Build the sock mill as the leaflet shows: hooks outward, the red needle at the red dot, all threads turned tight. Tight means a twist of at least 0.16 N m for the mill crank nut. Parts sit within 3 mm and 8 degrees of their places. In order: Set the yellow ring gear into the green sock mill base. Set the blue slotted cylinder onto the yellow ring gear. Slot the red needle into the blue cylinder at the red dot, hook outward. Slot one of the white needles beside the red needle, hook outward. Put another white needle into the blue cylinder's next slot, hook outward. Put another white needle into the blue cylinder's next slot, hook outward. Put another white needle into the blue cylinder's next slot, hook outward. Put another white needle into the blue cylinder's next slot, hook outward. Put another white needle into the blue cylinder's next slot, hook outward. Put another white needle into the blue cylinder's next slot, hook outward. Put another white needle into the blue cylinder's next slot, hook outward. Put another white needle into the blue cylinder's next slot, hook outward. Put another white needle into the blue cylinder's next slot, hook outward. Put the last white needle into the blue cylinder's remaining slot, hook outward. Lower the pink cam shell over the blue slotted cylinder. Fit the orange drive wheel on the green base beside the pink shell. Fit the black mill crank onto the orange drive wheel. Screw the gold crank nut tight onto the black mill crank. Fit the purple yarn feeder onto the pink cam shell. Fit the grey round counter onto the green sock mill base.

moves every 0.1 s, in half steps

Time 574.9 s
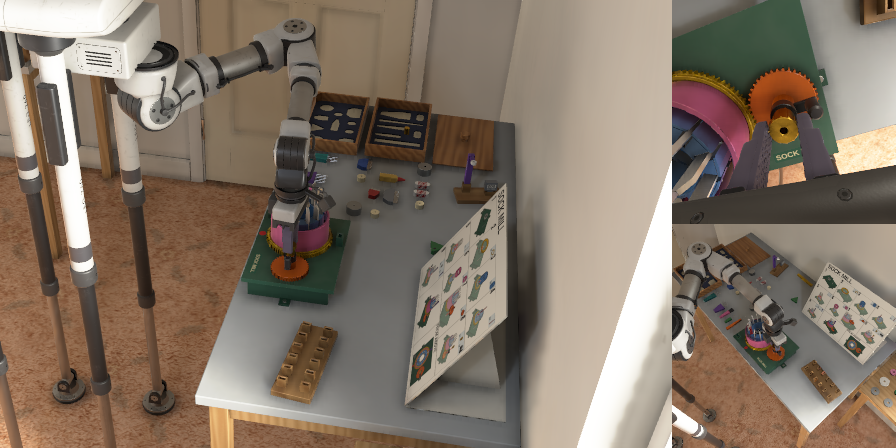C536 R489786623500600500476500403025e486709711

hold
hold
R500500500500506500500
R500500500500516500500
R500500500500536500500
R500500500500558500500
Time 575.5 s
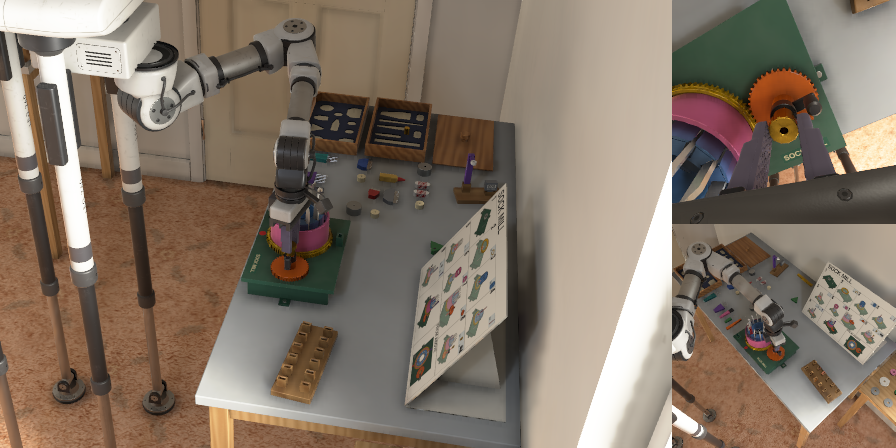C536 R489786623500600500464500407025e486709711

R500500500500566500500
R500500500500560500500
R500500500500552500500
R500500500500544500500e500510503
R498500499500536500500
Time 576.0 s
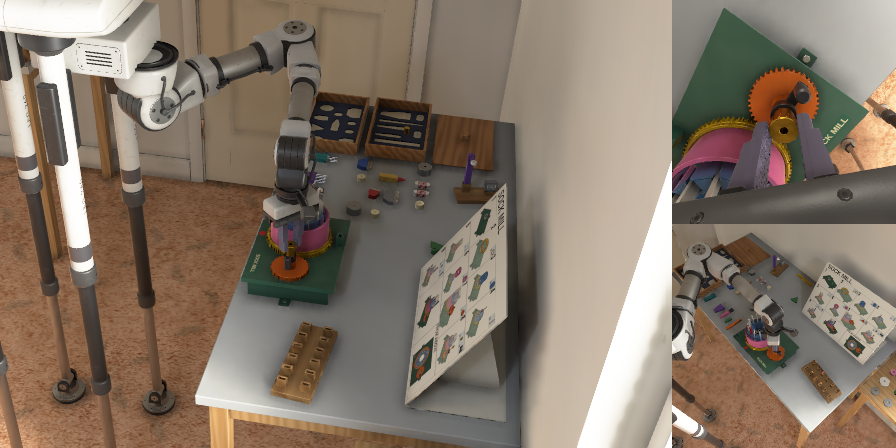C536 R489786623500600500420500439025e486710711

R498500499500532500500
R498500499500528500500
R498500499500526500500
R498500499500522500500
R498500499500522500500
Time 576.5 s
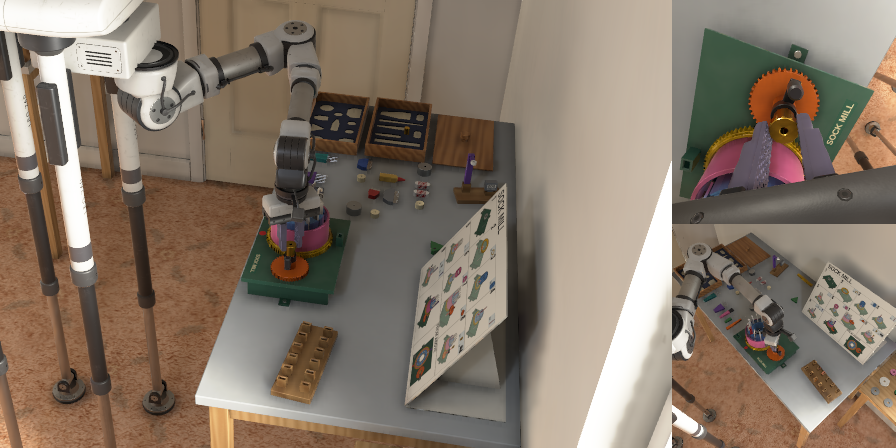C536 R489786623501600500408500460024e486710711

R498500499500518500500
R498500499500512500500
R498500499499508502500
R498500499499506502500
R497500500502506501500
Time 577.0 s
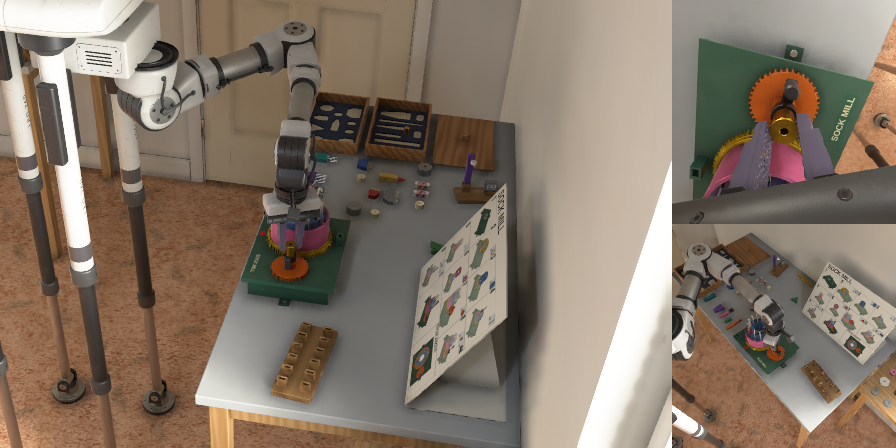C536 R489786622500600500405500468024e486711711

R499500502502508501500
R499500502500506500500
hold
R498500499
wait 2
R498500499500500500510
R500500500500500500508
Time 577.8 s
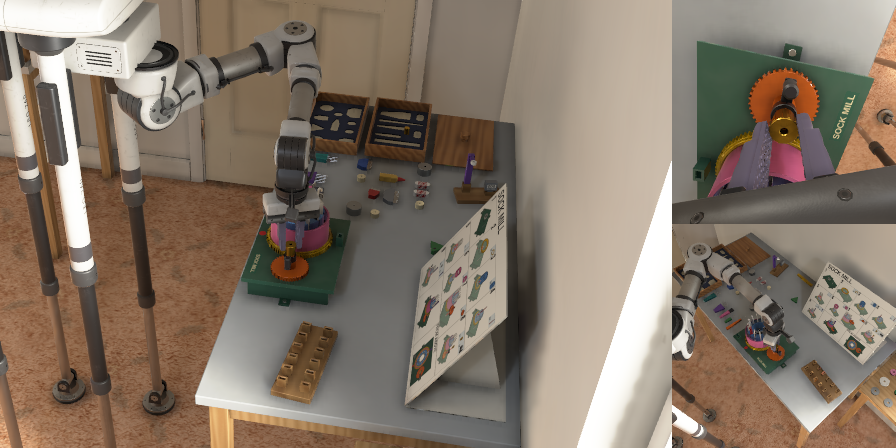C536 R489786623500600500404500471024e486710711

hold
hold
hold
R500500500
R500500500500480500500
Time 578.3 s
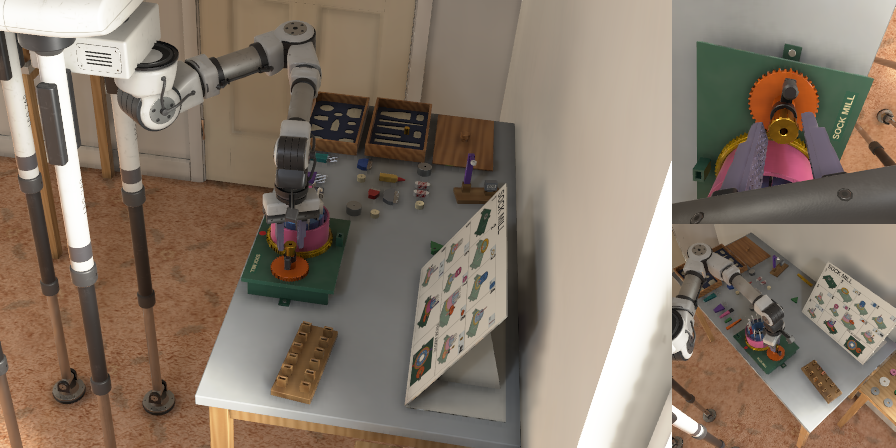C536 R489786623500600500405500470032e486711711

R500500500500442500500
R500500500500416500500
R500500500499408502500
R500500500499408502500
R500500500500406500500
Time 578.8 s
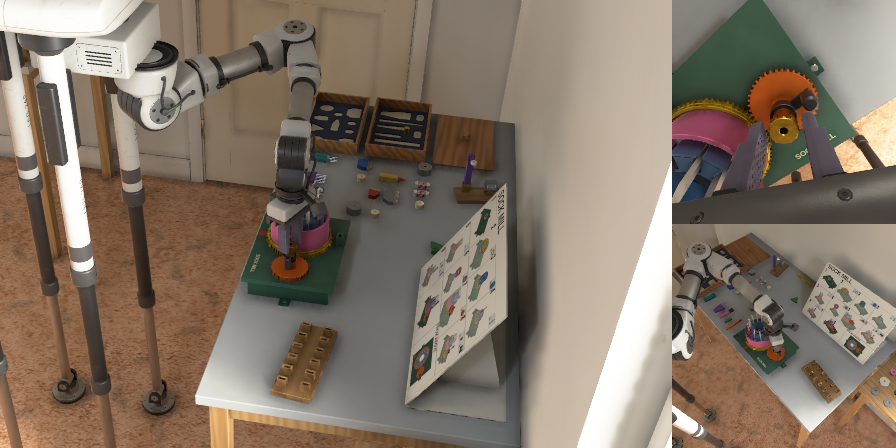C536 R489786623500600500454500411032e486710711

R500500500500426500500
R500500500500464500500
hold
hold
R500500500500502500467
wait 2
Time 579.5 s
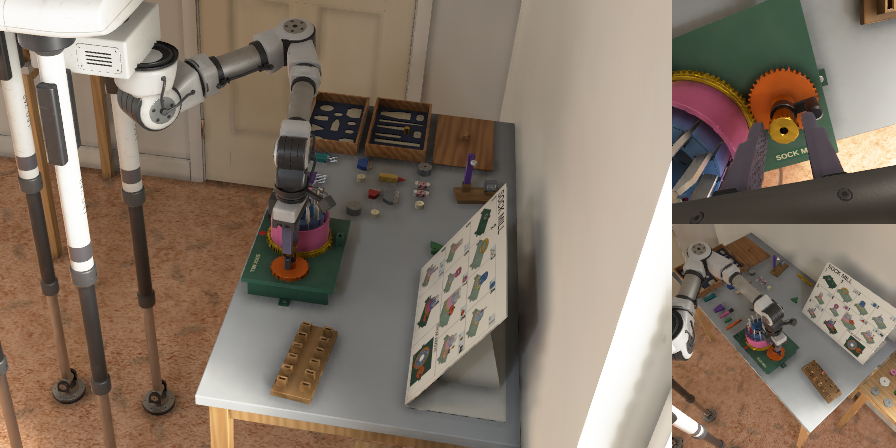C536 R489786623500600500477500403032e486709711

hold
hold
hold
R500500500500506500500
R500500500500516500500
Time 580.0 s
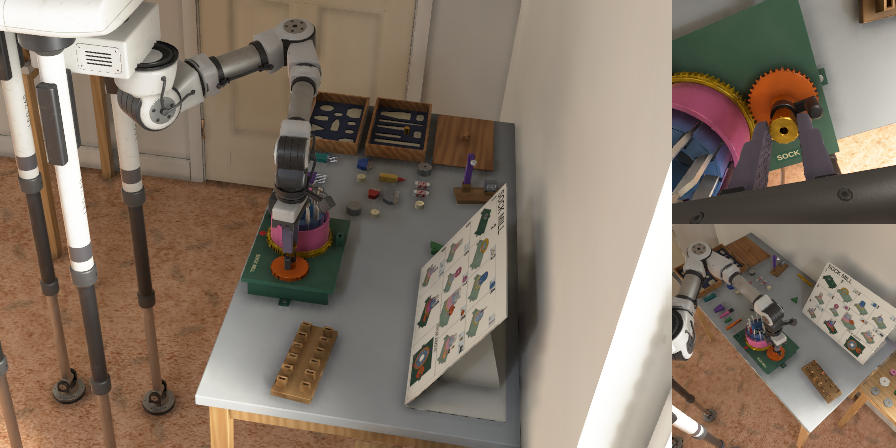C536 R489786623500600500475500403024e486709711

R500500500500536500500
R500500500500558500500
R500500500500566500500
R500500500500560500500e500510503
R500500500500550500500
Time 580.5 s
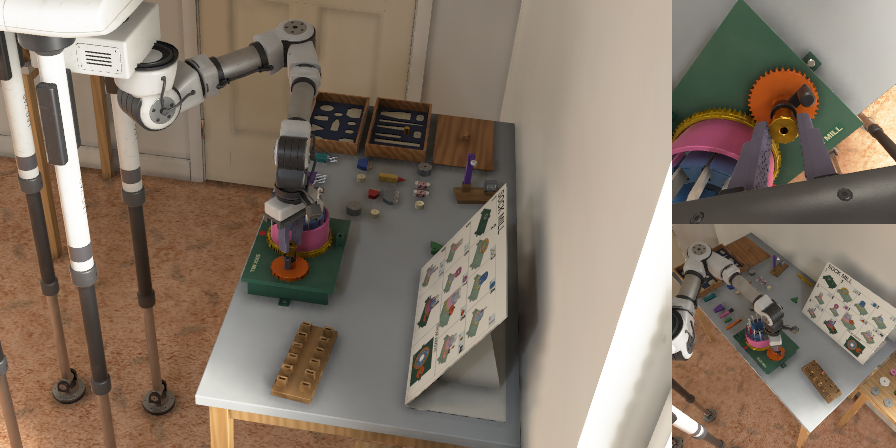C536 R489786623500600500431500428025e486710711

R500500500500544500500
R500500500500534500500
R498500499500520500500
R498500499500512500500
R498500499500510500500
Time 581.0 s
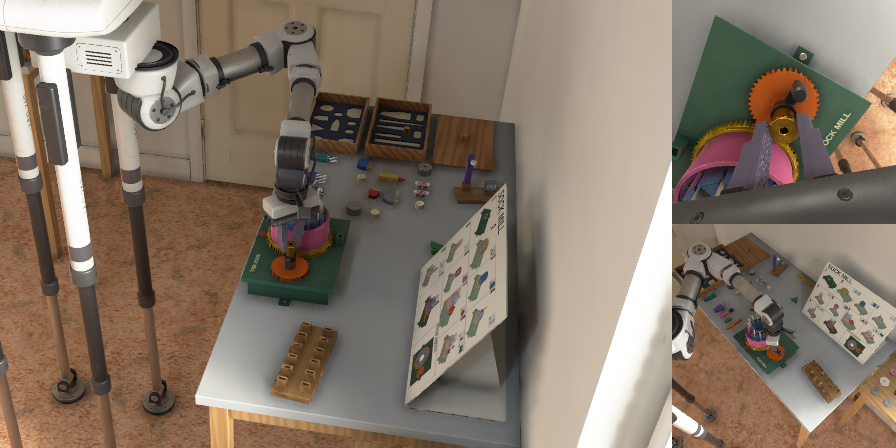C536 R489786623500600500416500445024e486710711

R500500500500510500500
R500500500500508500500
R498500499500512500500
R498500499500518500500
R498500499500522500500
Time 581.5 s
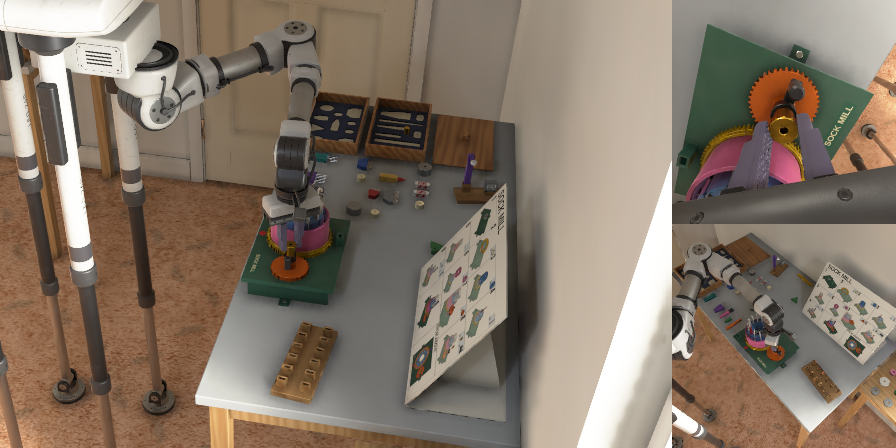C536 R489786623500600500410500456024e486710711

R498500499499522502500
R498500499499518502500
R498500499500512500500
R498500499500510500500
R498500499500508500500
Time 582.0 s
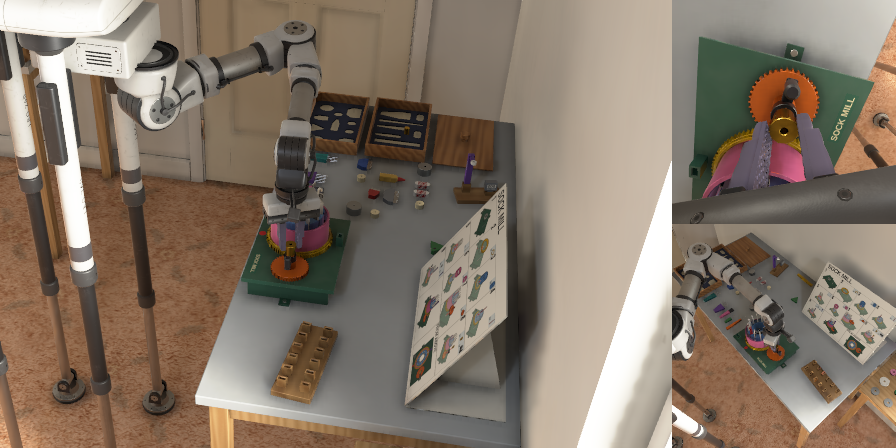C536 R489786623500600500406500467024e486710711

R498500499500506500500
R498500499500508500500
hold
hold
R498500499499502502510
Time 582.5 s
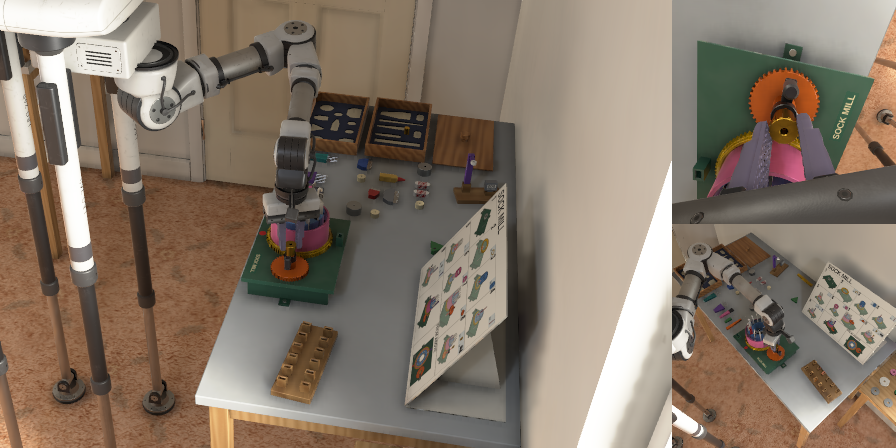C536 R489786623500600500404500471024e486710711

R498500499499502502508
hold
hold
R502500501500494500500
R502500501500462500500
